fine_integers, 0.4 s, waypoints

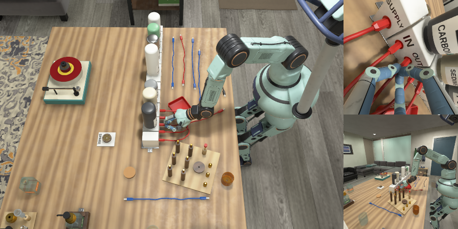R 547 203 48, 77 1 -64, 34 -85 39, 0, tips 0 -8 145, 0 2 140, -11 3 144. Base. Camera 504 965 1469, 1 -50 -87, -100 -1 0
54709,20257,4763,25603,7267,12095,0,0,-772,14525,-38,248,13988,-1101,307,14376,0,0,0

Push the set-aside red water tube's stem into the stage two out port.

54632,20337,4758,25581,7234,12152,0,0,549,13783,-276,-179,13796,1119,-499,12934,-21,-1,2
